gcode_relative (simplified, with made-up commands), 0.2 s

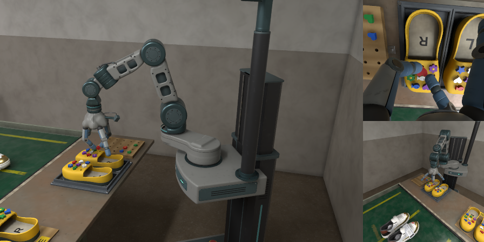R 483 -194 94, 0 -1 -100, 94 35 -1, 15, tips 0 -17 157, 117 0 144, 0 17 157, -117 0 144. Base. Camera 451 1114 722, -24 -90 -37, -97 25 2

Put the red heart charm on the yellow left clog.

G91 G1 X30.5 Y50.3 Z-0.3 A0.1 B-0.4 C-0.6 S11.5
